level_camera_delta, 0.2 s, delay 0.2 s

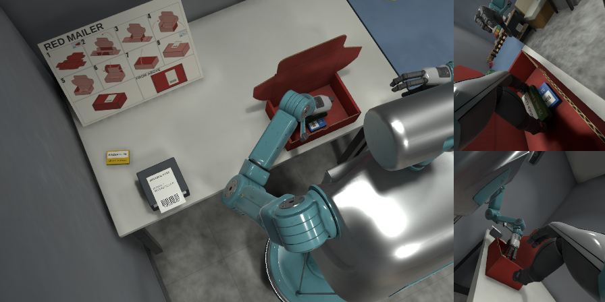R 515 1204 627, -76 64 -12, -63 -77 -10, 68, tips 15 5 124, 21 88 125, 4 88 125. L 269 1307 602, -8 98 19, -91 0 -42, 80, tips 14 -2 125, 21 -98 127, 4 -96 125. Base. Camera 2122, 0 94 34, 100 0 0

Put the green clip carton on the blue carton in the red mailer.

R500500500500500500501t500499500i500500500m500500500 L500501500500500500506t500504500i500499500m500496500 B500500500
